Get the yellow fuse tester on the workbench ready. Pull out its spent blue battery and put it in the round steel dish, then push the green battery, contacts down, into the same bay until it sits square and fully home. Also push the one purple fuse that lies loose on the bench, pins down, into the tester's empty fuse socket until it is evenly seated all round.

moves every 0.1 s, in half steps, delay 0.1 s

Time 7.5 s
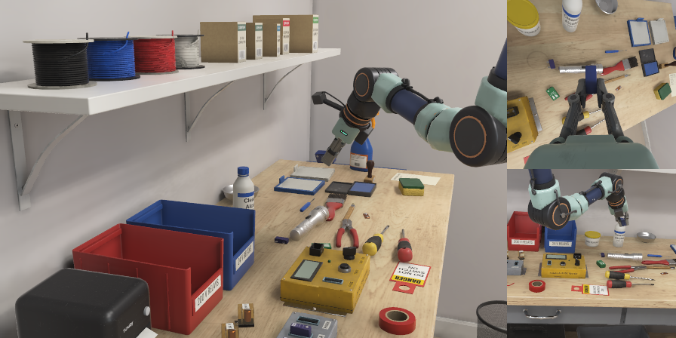C514 R547572572469578555551465578016e596540471

R500540500e500540500
R500540500e500540500
R500538500e500542500
R500540500e500542500
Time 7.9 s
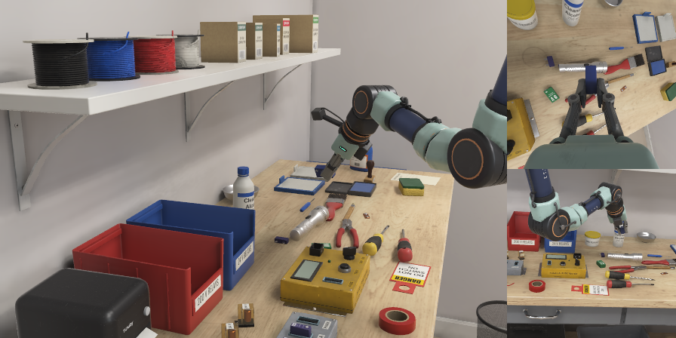C514 R547581571470578555551465578016e596549471

R500542500e500542500
R500540500e500542500
R500534500e500542500
R500522500e499534502
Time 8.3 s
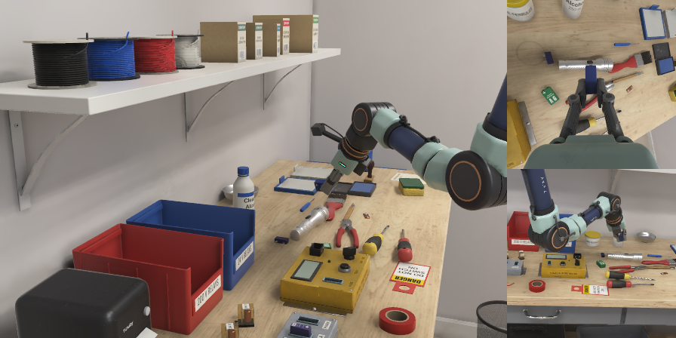C514 R547589572470578555551465578016e596558471

hold
hold
hold
hold
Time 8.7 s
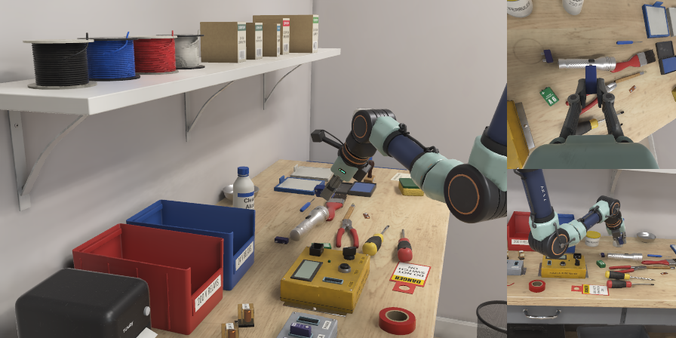C514 R547591572470578555551465578016e596560471

hold
B503498500
B509492500
B519483500
B529475499
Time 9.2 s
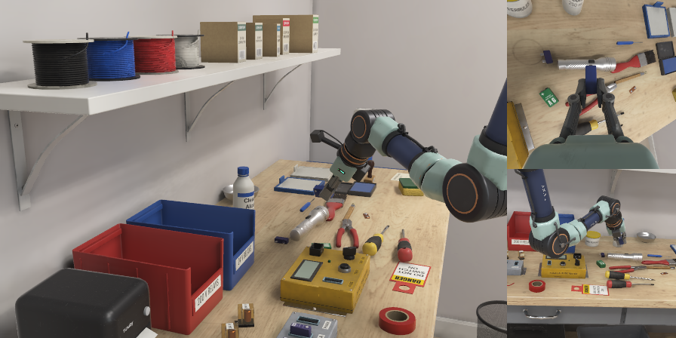C514 R545591574470578555551465578016e594560476

B537468499
B543463499
B546459500
B548457500
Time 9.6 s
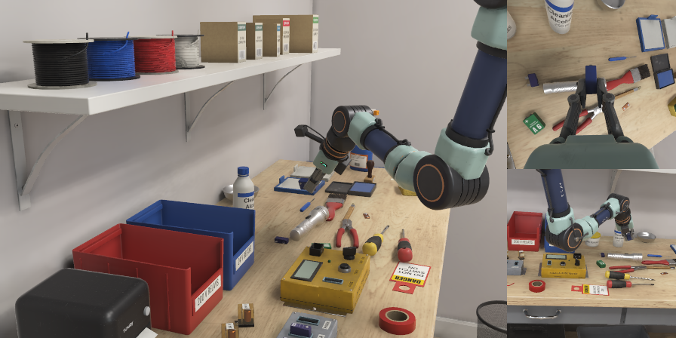C514 R533591597470578555552465578016e583560497

B548458499
B547460499
B542464499
B537468500
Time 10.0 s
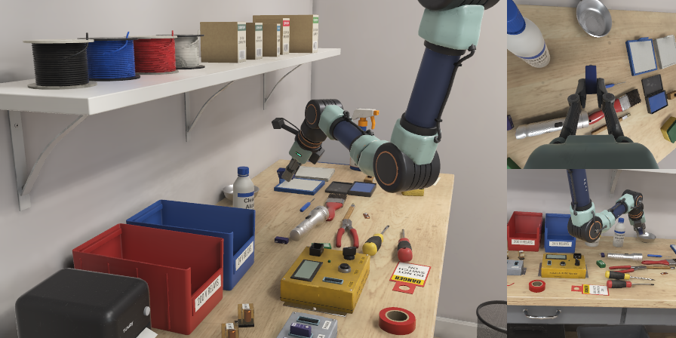C514 R523591618470578555552465578016e571560520

B530473500
B521481500
B512490499
hold
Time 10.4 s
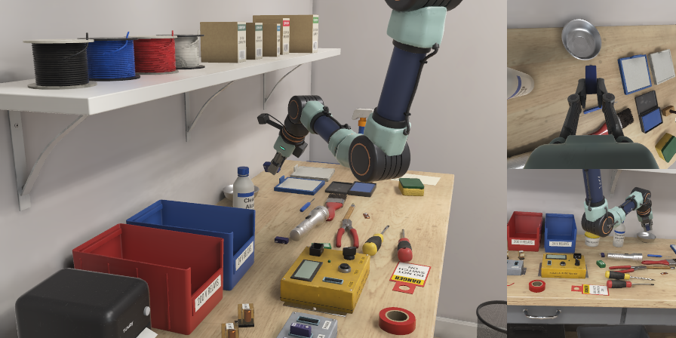C514 R516591632470578555552465578016e564560532

hold
hold
hold
hold
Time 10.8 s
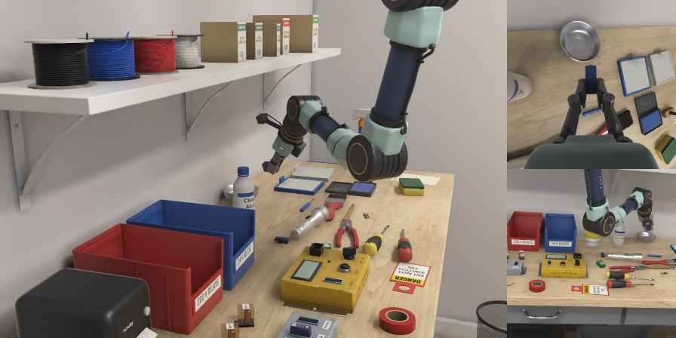C514 R516591632470578555552465578016e565560531

R487504512494502504500
R470508527490504509500
R452514543483506515500
R441522550477508519500
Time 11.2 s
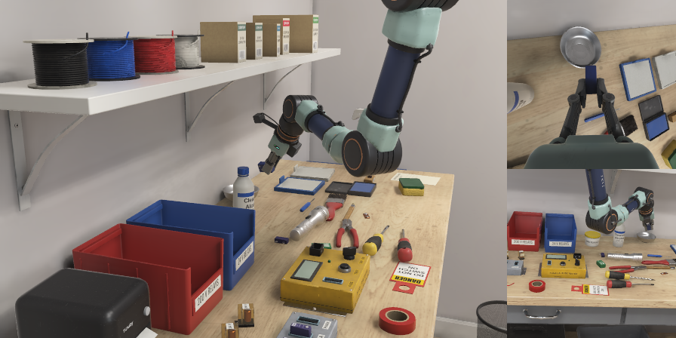C514 R510593637467580551556473579016e561558539

R433518555475510520500
R435512549477512521500
R448518537481510516500
R464528526487506512500
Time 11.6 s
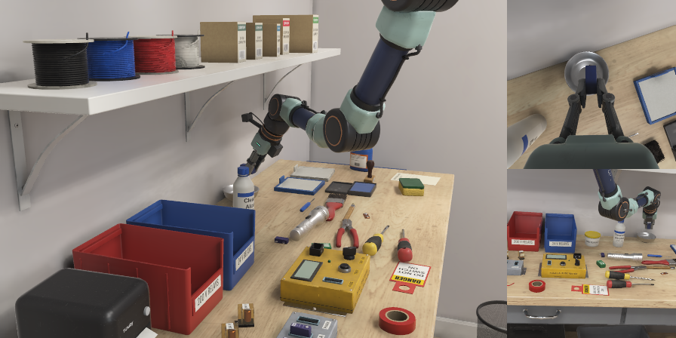C514 R497598648459582540564495577016e553548555

R480530513493504508500
R492526503
R500518500
R500506500
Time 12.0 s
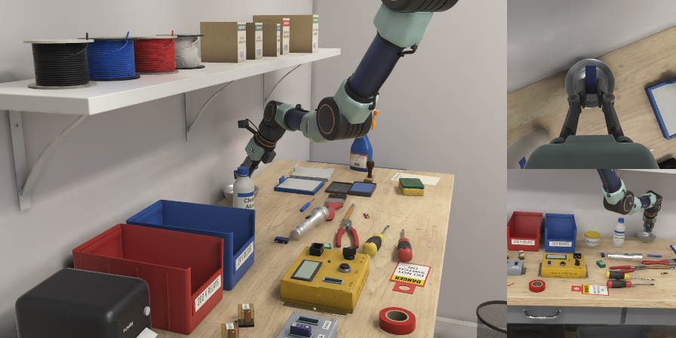C514 R494603650457582538566500575016e551545559

hold
hold
R500514500
R500530500
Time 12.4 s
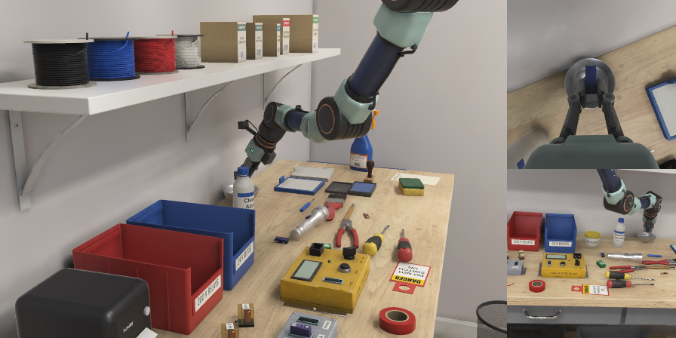C514 R494604650457582538566500576016e551544559

R501542498
R501546498
R500540500
R500528500
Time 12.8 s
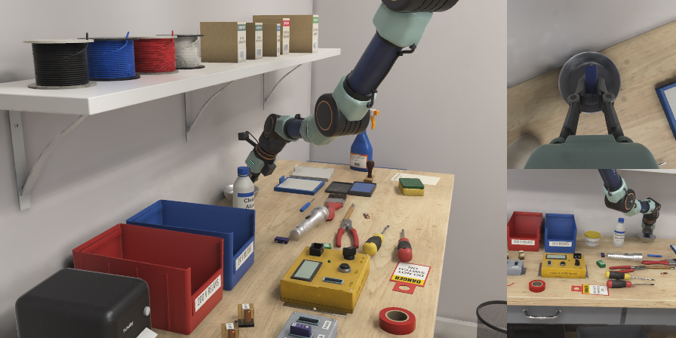C514 R494613649457582538566500575016e550542562

R500516500
R500508500500500500512
hold
hold
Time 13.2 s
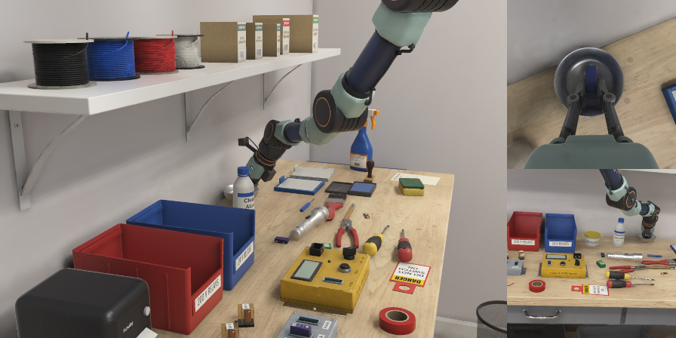C514 R494616649457582538566500576026e550541563

hold
hold
hold
R500476500500498500514
R503448499499494502500
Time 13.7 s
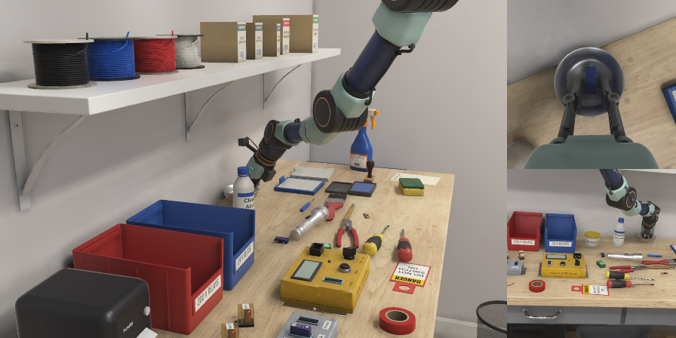C514 R494614649457582538565500576029e550542562

R516424491500480504500
R536414480500464504500
R570440459499458504500
R595472441497460503500
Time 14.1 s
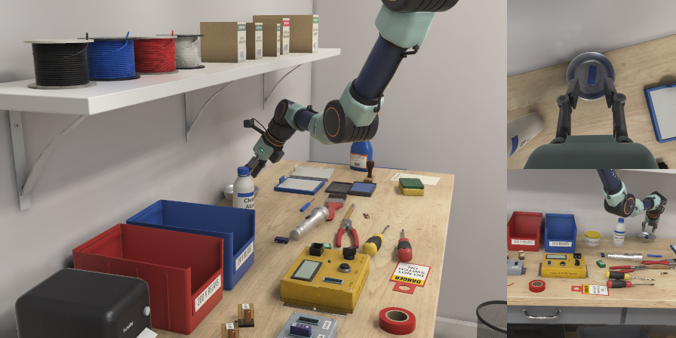C514 R502598645448581528548501588043e558548557

R603498431497464501500
R594502437497468501500
R582500447496472500500
R567498456496476500500
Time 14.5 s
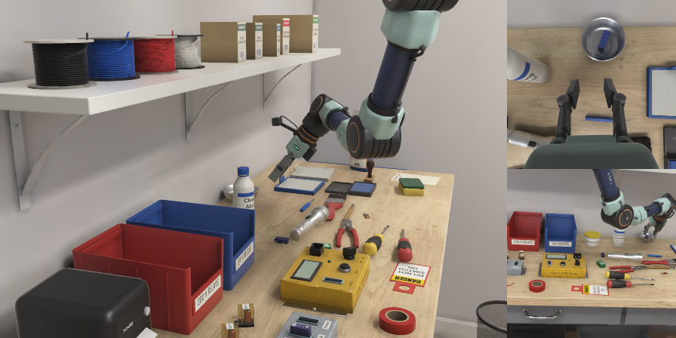C514 R522598632443581514527502596043e568554548

R549498468497480501500
R535500477497484501500
R517500490
R507500499
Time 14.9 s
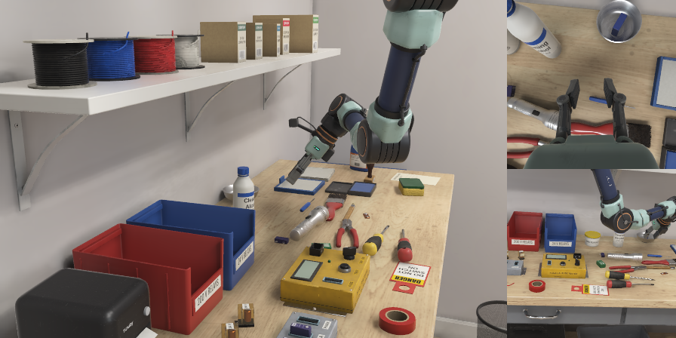C514 R530597627441580507516504599042e571555547

hold
hold
B499503500
B495511500
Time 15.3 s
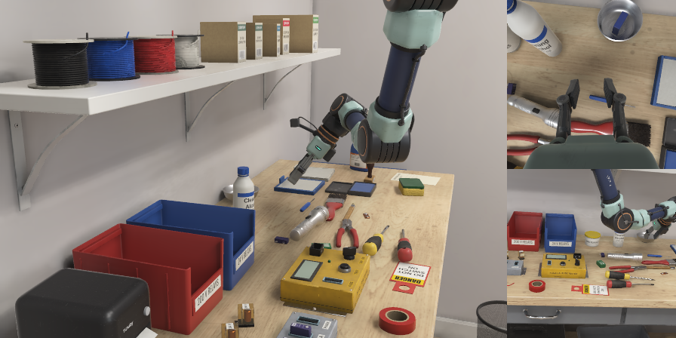C514 R530597627441581506516504599043e571555547

B489522500
B484534500
B480543500
B477550500
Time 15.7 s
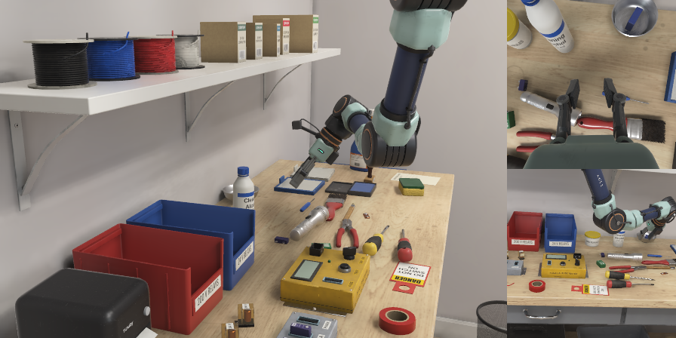C514 R530597612441581506516504599043e572555532

B474556500
B473559500
B473558500
B475555499
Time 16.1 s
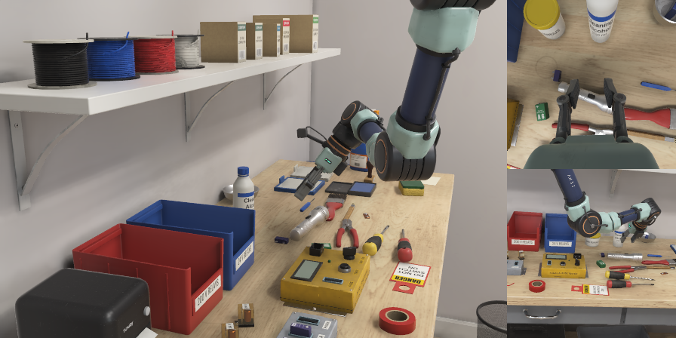C514 R532597581441581506516504599043e574555505

B477550499
B480544500
R500500500 B484534500
B489523500
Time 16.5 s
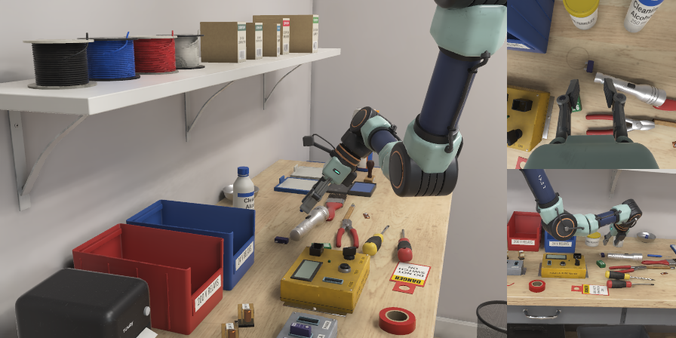C514 R534598563441581506516504599043e575555484

B494511500
hold
hold
hold
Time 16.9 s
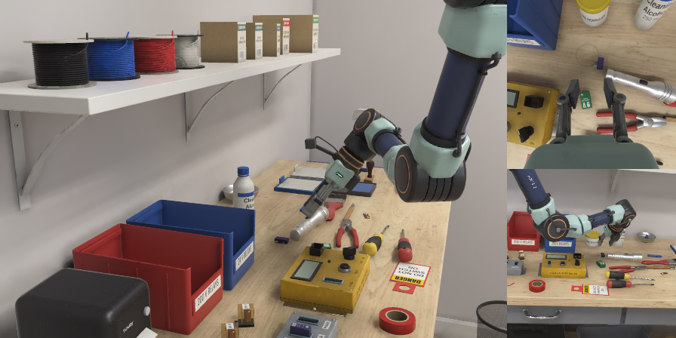C514 R534597560441581507516504599043e576555480

hold
hold
R512506492501496503500
R524514484503490503500
R536520474504486506500
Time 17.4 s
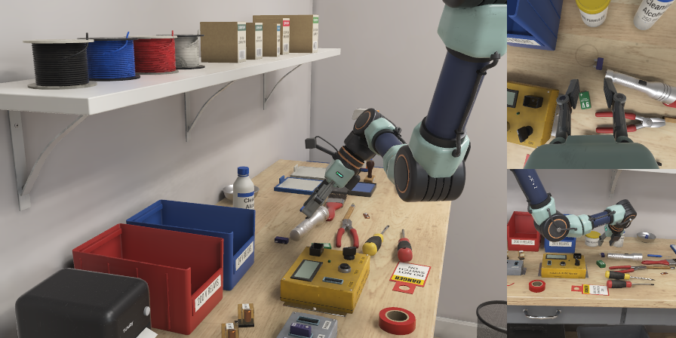C514 R536598559440580506514504599043e577556479

R540524471506484507500
R534532475504486506500
R522536483502490505500
R511532494
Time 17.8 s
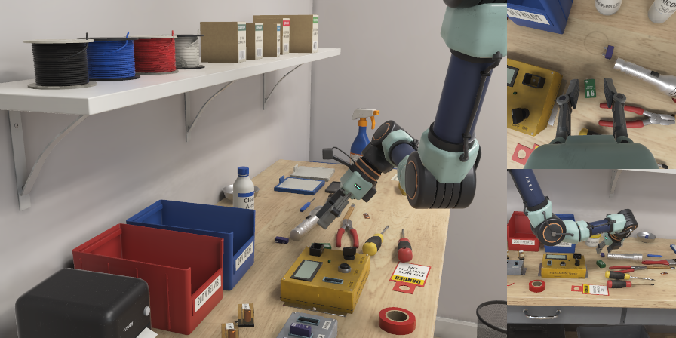C514 R543604554436577502504501600043e580557476

R504526495
R500514500501500498500
hold
hold
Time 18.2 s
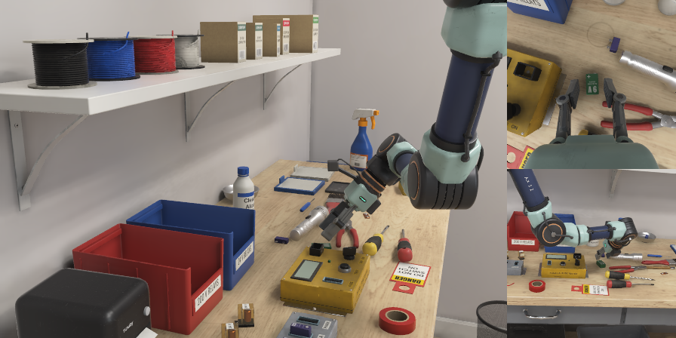C514 R544609553436577501502500600043e580557476

hold
hold
R500510500
R500522500
